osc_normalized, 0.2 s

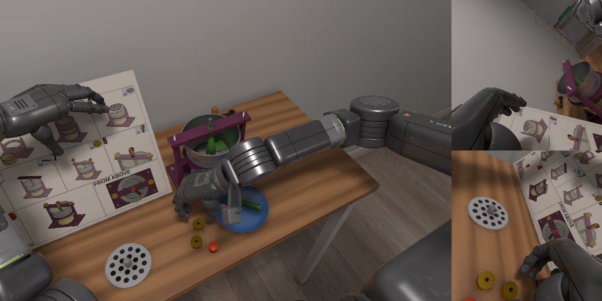R 402 174 57, 0 0 -100, 64 77 0, 36, tips 15 21 125, 23 72 125, 6 72 125, -10 40 66, -21 39 60. L 563 334 259, 32 -39 -87, -18 87 -45, 96, tips 15 12 123, 21 -106 124, 4 -106 125, -13 -107 122, -28 -104 102. Base. Camera 73 301 666, 57 -34 -75, -48 -87 2

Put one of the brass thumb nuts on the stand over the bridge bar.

[-0.002, 0.003, -0.094, -0.001, 0.001, 0.014, 0.27, 0.000, 0.000, 0.000, 0.000, 0.000, 0.000, 0.000, 0.000, 0.000, 0.000, 0.000, 0.000, 0.000, 0.000, 0.000, 0.000, 0.000, 0.000, 0.000, 0.000, 0.000, -1.00, 0.000, 0.000, 0.000, 0.000, 0.000, 0.000, 0.000, 0.000, 0.000, 0.000, 0.000, 0.000, 0.000, 0.000, 0.000, 0.000, 0.000, 0.000]
